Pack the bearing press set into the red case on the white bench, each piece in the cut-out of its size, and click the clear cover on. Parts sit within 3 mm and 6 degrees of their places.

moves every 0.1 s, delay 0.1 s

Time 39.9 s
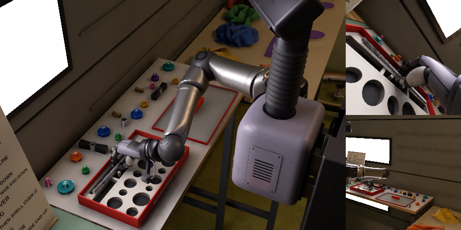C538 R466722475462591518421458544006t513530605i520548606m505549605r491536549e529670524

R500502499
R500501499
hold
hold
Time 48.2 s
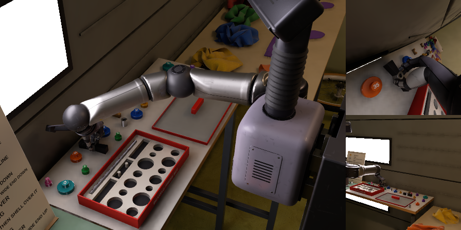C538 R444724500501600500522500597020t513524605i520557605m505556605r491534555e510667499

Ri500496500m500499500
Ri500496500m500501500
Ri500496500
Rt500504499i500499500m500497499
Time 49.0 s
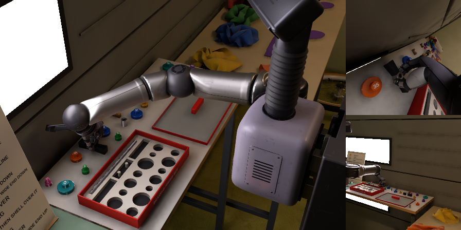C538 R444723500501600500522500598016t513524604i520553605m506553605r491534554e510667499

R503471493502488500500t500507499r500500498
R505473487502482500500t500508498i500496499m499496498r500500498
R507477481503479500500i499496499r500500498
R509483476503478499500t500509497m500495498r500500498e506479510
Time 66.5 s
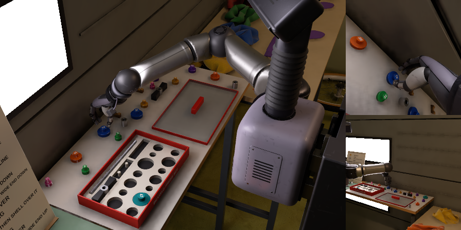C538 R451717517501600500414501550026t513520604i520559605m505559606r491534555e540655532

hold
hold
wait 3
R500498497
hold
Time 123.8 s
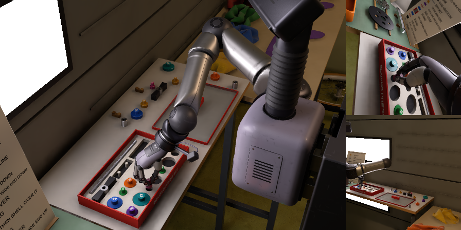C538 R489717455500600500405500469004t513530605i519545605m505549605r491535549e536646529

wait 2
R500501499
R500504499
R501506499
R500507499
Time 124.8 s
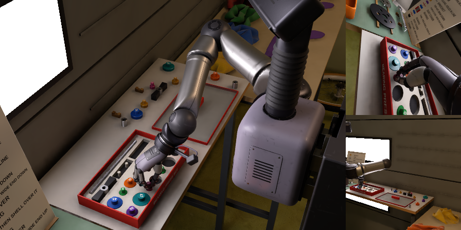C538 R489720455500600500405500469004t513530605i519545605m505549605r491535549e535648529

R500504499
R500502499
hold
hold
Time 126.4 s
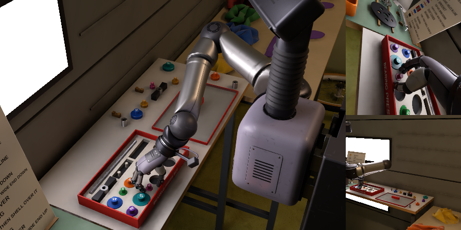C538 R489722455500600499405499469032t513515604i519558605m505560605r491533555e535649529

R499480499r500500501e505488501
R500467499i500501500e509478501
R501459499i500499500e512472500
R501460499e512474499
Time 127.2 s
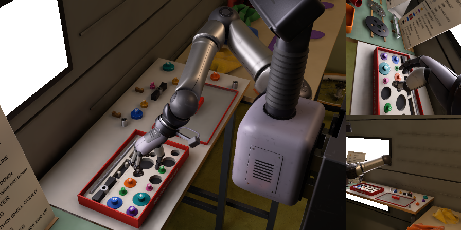C538 R489705455499600500405499469030t513518605i520561606m505560605r491533556e540638529

hold
hold
B500499500
B497491500
B492478501
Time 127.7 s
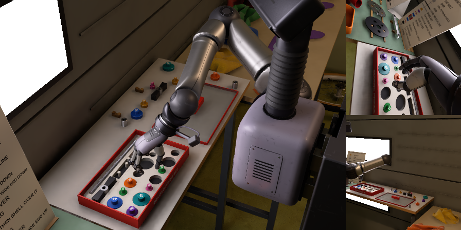C538 R489704455500600499405499469030t513518605i520560606m505560605r491533556e540638529

B487464502
B484454502
B483451501
B485454501
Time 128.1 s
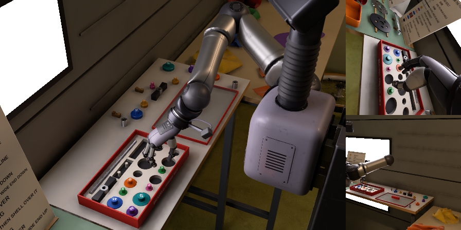C538 R500704464500600500405500468030t513518605i520560606m505560605r491533556e551638539

B488464501
B492478501
hold
R497500496
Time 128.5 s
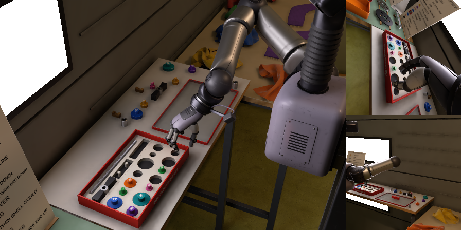C538 R513704477499600499405499468030t513518605i520560606m505560605r491533556e562638550

hold
hold
hold
hold
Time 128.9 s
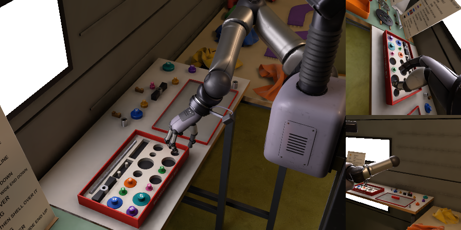C538 R511704476500600500405500468030t513518605i520560606m505560605r491533556e562638551

hold
hold
R498501510500502500500
R495501523500505500500
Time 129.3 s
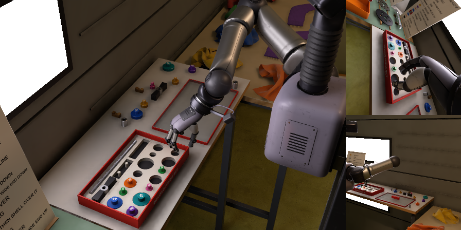C538 R512704476500600499405499468030t513518605i520560606m505560605r491533556e562638551

R492502541500508500500
R489503553500510500500
R488505561500512500500
R487505564501512500500e539513517
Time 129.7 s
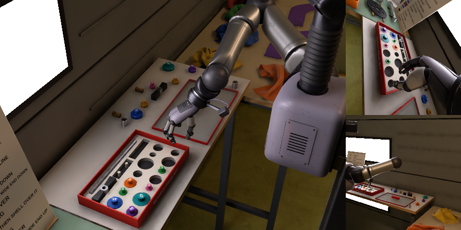C538 R509705488500600499403499475030t513518605i520560606m505560605r491533556e571639555

R487505565501513500500e535514513
R487505565501513500500e533513511
R487506565500513499500
R487506565500513500500
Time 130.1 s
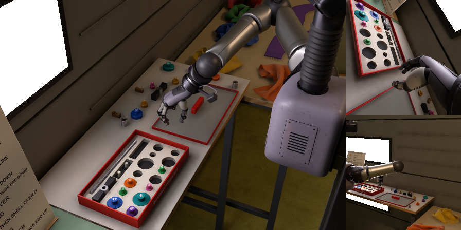C538 R505707510500600499401499490030t513518605i520560606m505560605r491533556e584643560

R487506565501513500500
R487506565501513500500
R487507565501512500500
R487507565501512500500
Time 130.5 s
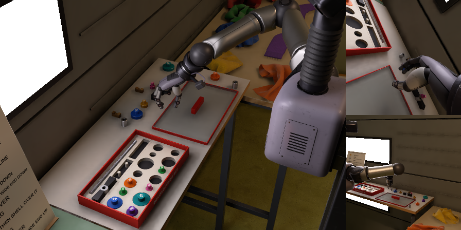C538 R501709533500600499400500505030t513518605i520560606m505560605r491533556e590646562

R487509565501513500500
R487509564500513500500e495508501
R488511560500512500500
R489512555501511500500
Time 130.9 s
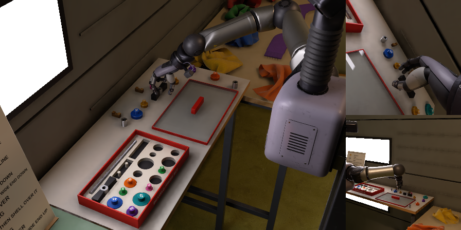C538 R496712555500600500402500520030t513518605i520560606m505560605r491533556e590648562

R491513543501509500500
R494513530501507500500
R497509516
hold
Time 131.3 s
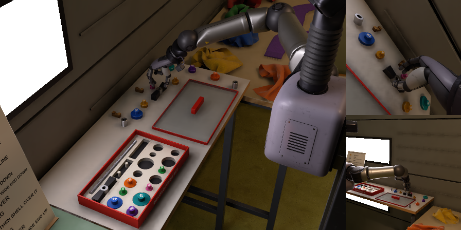C538 R493717572501600499405501531030t513518605i520560606m505560605r491533556e587650562

hold
R500499499
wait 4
R500498498
hold
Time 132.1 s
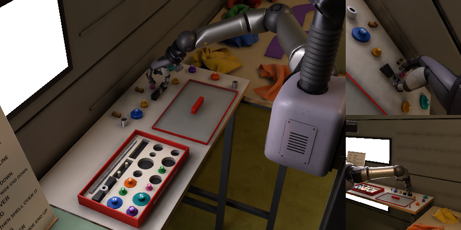C538 R493718574500600500405500532030t513518605i520560606m505560605r491533556e586650562

hold
hold
R500507499
R500514499
R500517499
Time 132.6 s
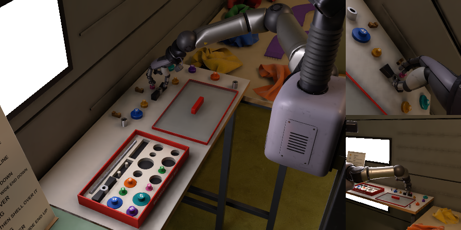C538 R493718574500600500405500532030t513518605i520560606m505560605r491533556e586650562

R500514499
R500509499
hold
hold
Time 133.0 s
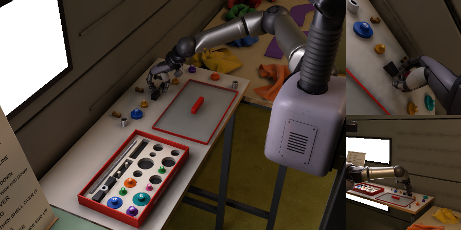C538 R493724574500600500405500532030t513518605i520560606m505560605r491533556e584652562

hold
Rt500505500i500495500m500496500
Rt500506500i500494500m500495500
Rt500506500i500494500m500495500
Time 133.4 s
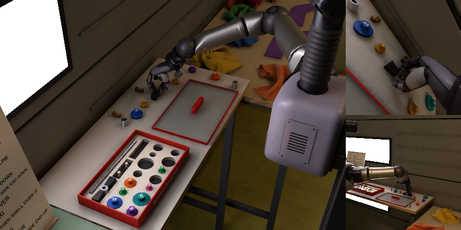C538 R493724574500600500405500532026t513520605i520558606m505558605r491533556e584652562

Rt500505500i500494500m500495500
Rt500505500i500494500m500495500
Rt500501500i500497500m500499500
Rt500506498i499498499m500499499r500500499
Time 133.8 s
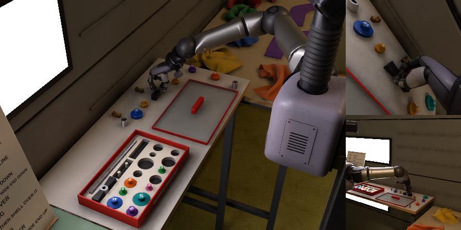C538 R493724574500600500405500532017t513523605i521552606m505554606r491533556e584652562

Rt501511496i499496498m500497498r500500498
R500497499t501512496m500496498r500500497
R500487498i499495498m500494498
R500475495500500501500r500500498
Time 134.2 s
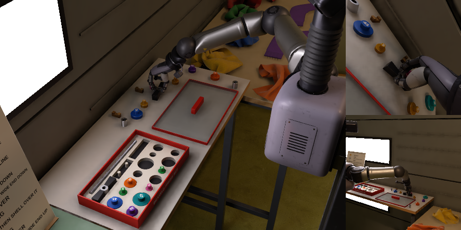C538 R493724574500600500405500532015t513526604i520552605m505554605r491534553e584652562

R498465482500500502500t500509498r500500498
R496463466500501503500r500500498
R493471449499501503500
R491483438499501503500t501510497r500500498e494494498
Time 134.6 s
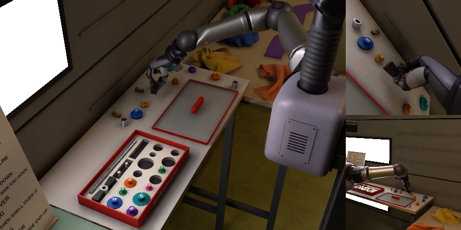C538 R492713567498600500406498533015t513525604i520551605m505554605r491534551e586649562

R490492433499500504500e487497497
R490497431499500504500r500501498
R491499431499500504500
R491499430499501504500
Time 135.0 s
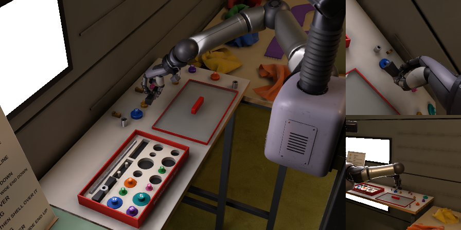C538 R488710545494600499406494533015t513525604i520551605m505554605r491534549e583647561

R491499430499501504500r500501499
R490499430499501504500e462500486
R491500431499500504500e459502482
R491501431499500504500e457504479
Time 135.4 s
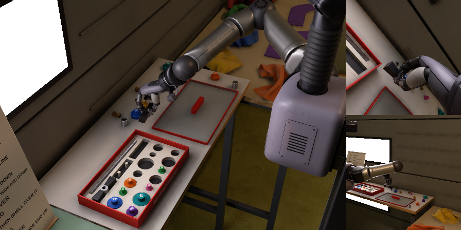C538 R484710521489599498407491534015t513525604i520551605m505554605r491535548e571645557

R491504434499500504500
R492508439499500504500
R494513455
R497516471499500502500
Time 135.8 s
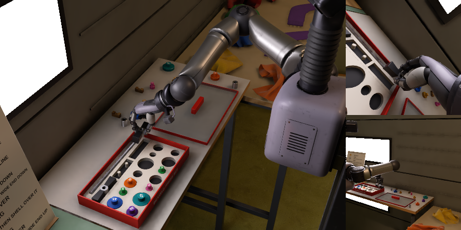C538 R481712500485599497407487534015t513525604i520551605m505554605r491535548e557646549

R499512486
R500507494
R500502498500500501500
hold
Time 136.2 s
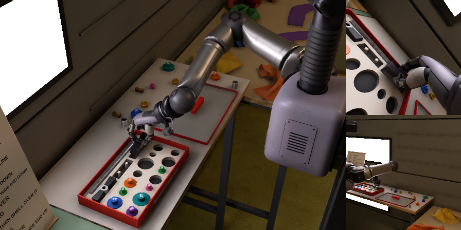C538 R480716495483599496407486535015t513525604i520551605m505554605r491535548e551649546

hold
hold
R500499499501502499500
R500500498502506499500
R499500497504509499500
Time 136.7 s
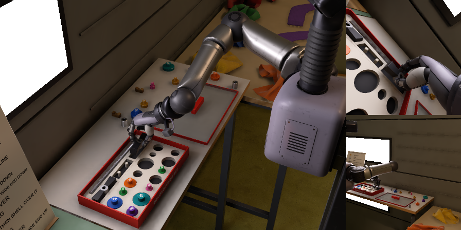C538 R480717495483599497408485535015t513525604i520551605m505554605r491535548e551649545

R499501497504511499500
R500502497504509499500
R500504498502506499500
R500505499
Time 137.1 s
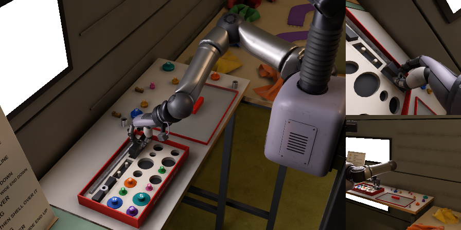C538 R480717494484599502412485545015t513525604i520551605m505554605r491535548e547649542

R500505500
R501504500
R502502501
R502502501501500498500
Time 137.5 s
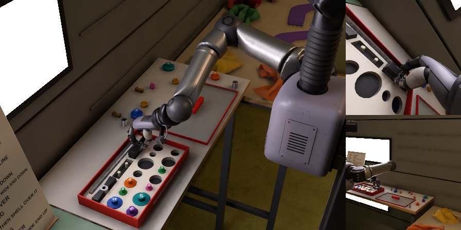C538 R480719494485599503413485547015t513525604i520551605m505554605r491535548e546650541

R500503500502500492500i500496499m500493497r500501499e497501497
R497503499503500487500
R496503498503500488500
R497502498502500492500
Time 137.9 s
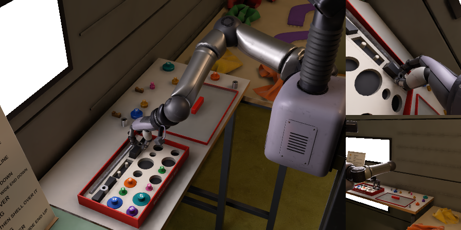C538 R480720495492600505412491546015t513525604i520551605m505554605r491536547e545650540

R498502498501500495500
R499502499500500496500
hold
hold
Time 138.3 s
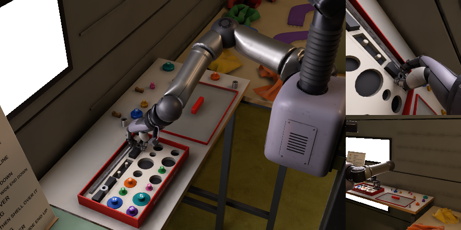C538 R479721495501600507411498546014t513525604i520551605m505554605r491536547e543650537

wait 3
Rt501507498i499498499m500496498
Rt500502500i500499500m500499500
Rt500499500i500501500m500501500
Rt500498500i500502500m500502500
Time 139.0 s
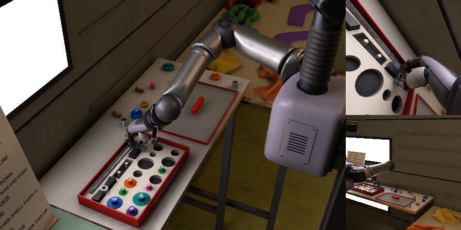C538 R479722495502600506411499546016t513524605i520552605m505554605r491536547e543650537

Rt500497500i500504500m500503500
Rt500495500i500507500m500505500r500500501
Rr500499504
Ri500504500r500499504
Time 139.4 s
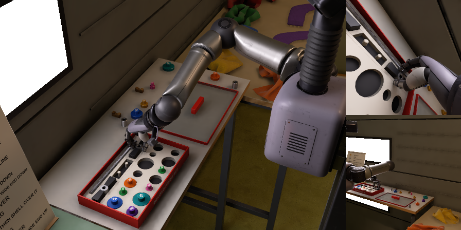C538 R479722494502600506411499546025t512520605i520557605m505559605r491536547e543650537

Rr500499504
Rr500499504
R500497500r500499504
R500487501r500499503
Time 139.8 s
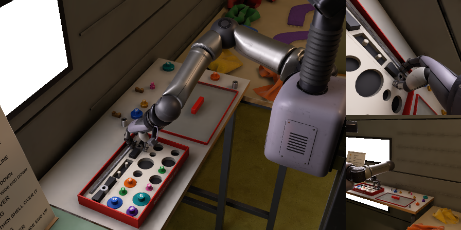C538 R479722494502600506411499546029t512519605i520560605m505560605r491535553e543650537

R497478508
R490476525499499500500
R482481543497499500500
R477488556497499501500
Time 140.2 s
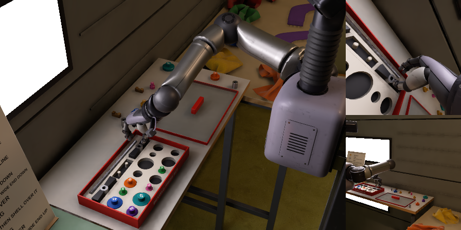C538 R477715499502600506411499546029t512518605i520560605m505560605r491534555e545647539

R475495561497499501500e521505521
R476500560497499501500e516511517
R478505553497499501500
R484510540
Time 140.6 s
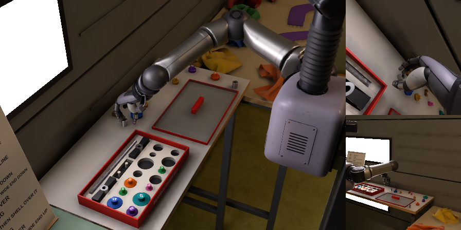C538 R469714520501600502411500545029t512518605i520560605m505560605r491534555e551648546

R490512526499500501500
R495510513
hold
R500501500
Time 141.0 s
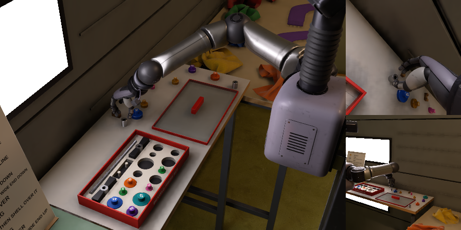C538 R465718529501600500410501545029t512518605i520560605m505560605r491534555e553651548

hold
hold
R500506499
R500513499
R500516499
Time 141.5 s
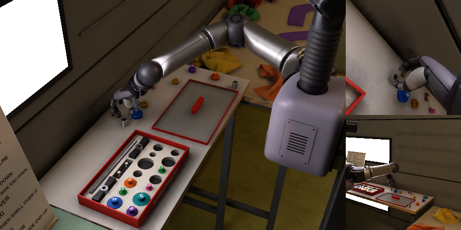C538 R465719529501600500411500545029t512518605i520560605m505560605r491534555e553652547

R501514499
R501508499
hold
hold
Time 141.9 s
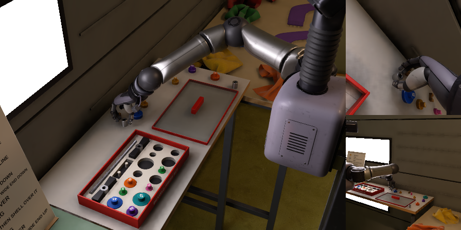C538 R465724529501600500411500545029t512518605i520560605m505560605r491534555e552654547

hold
Rt500505500i500496500m500496500
Ri500495500m500495500
Rt500505500m500495500
Rt500505500i499495500m500495500
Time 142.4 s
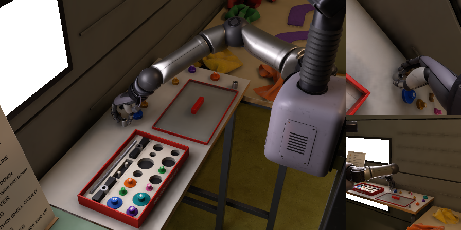C538 R465724529501600500411500545021t513522605i520556605m505557605r491534555e552654547

Rt500504500i500495500m500495500
Rt500505500i500495500m500495500
Rt500499500i500495500m500500499
Rt500504499i499499500m500498499
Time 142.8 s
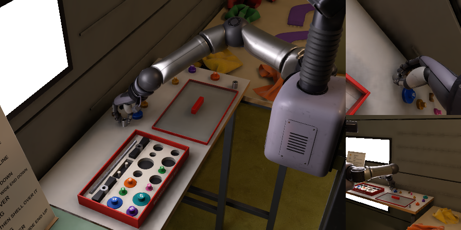C538 R465724529500600500411500545014t513525605i520551606m505553606r491534555e552654547

Rt501509497i499498499m500496498r500500499
Rt501509498i499499499r500500497
R500498499i500497499
R500490499
